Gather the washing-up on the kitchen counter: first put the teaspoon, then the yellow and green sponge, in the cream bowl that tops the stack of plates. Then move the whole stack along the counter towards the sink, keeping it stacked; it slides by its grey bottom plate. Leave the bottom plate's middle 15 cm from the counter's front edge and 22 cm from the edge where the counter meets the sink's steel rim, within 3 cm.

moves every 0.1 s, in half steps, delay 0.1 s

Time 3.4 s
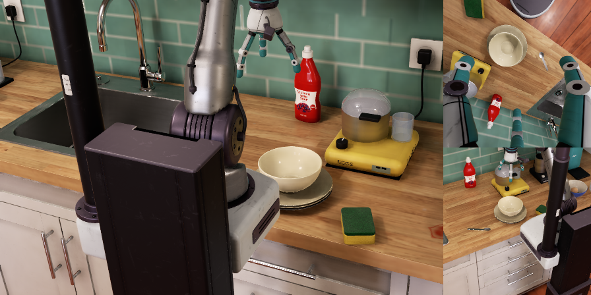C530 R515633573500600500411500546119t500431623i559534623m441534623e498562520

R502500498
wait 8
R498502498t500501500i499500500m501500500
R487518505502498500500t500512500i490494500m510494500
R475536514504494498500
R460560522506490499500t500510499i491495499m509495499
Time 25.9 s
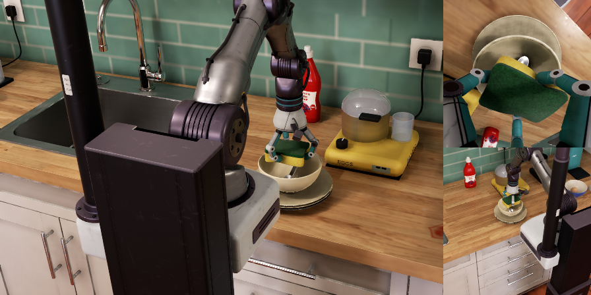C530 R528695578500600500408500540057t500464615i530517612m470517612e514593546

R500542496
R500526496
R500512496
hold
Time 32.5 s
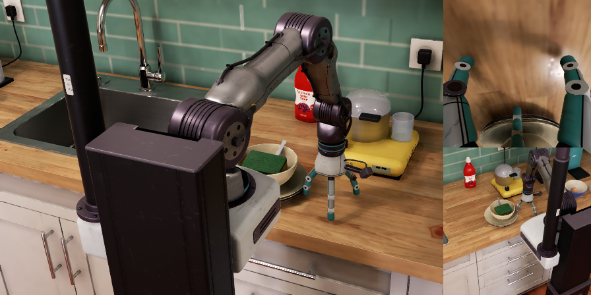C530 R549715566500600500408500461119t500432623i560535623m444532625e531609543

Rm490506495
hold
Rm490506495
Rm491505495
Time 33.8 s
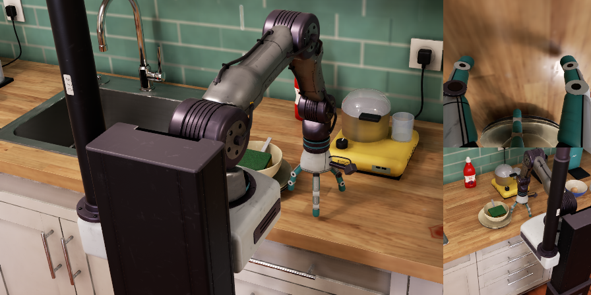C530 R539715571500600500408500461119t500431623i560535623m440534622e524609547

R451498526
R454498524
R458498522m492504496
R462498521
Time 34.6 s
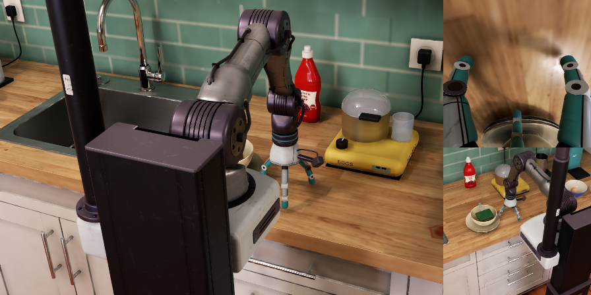C530 R525715580500600500408500461119t500431623i560535623m439535622e514609552

Rm494503498
hold
R502496496m495503498
R515488489
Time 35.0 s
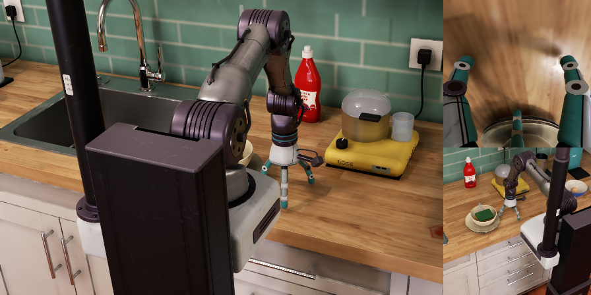C530 R525715579500600500408500461119t500431623i560535623m438536623e514609552

R532474481m497502497
R536448479m501499500
R532422481m504497502
R526406484m504498502
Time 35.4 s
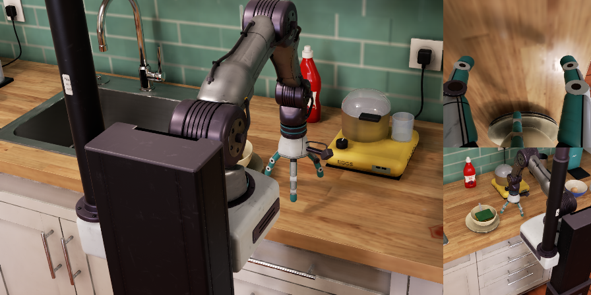C530 R530706577500600500408500461119t500431623i560535623m436537621e517604549

R521400486
R519404488m502499501
R517412490
R513432491
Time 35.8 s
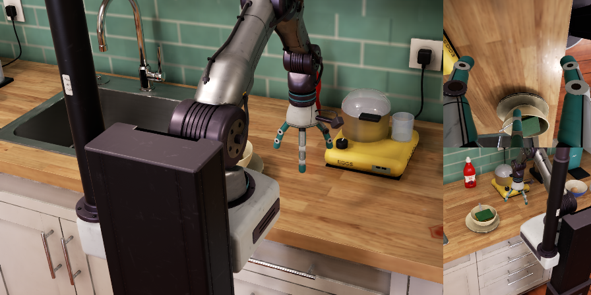C530 R535686574500600500408500461119t500431623i560535623m440535623e517588541

R509454493
R506476497
hold
hold
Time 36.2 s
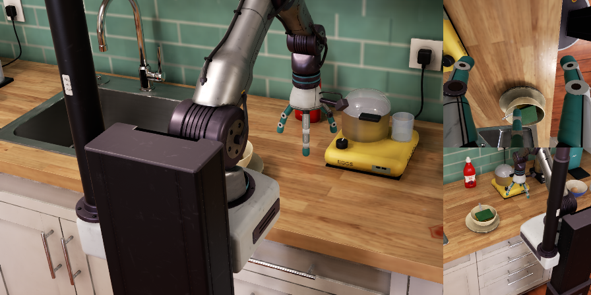C530 R536677573500600500408500461119t500431623i560535623m440535623e516582536

hold
R500500496
hold
hold
hold
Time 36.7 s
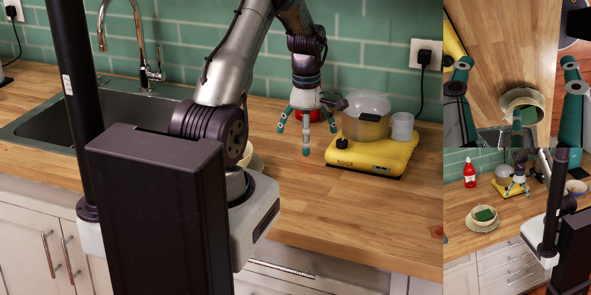C530 R536677573500600500408500461119t500431623i560535623m440535623e516582537

hold
hold
hold
hold
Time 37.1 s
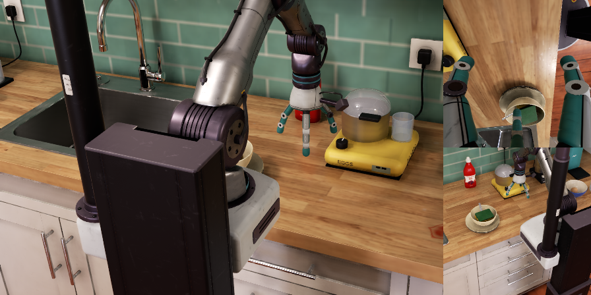C530 R536677573500600500408500461119t500431623i560535623m440535623e516582537

hold
hold
hold
hold
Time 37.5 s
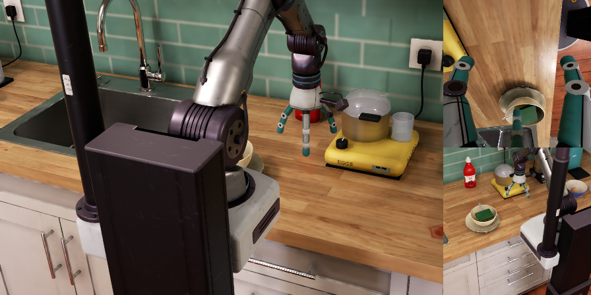C530 R536677573500600500408500461119t500431623i560535623m440535623e516582537

done
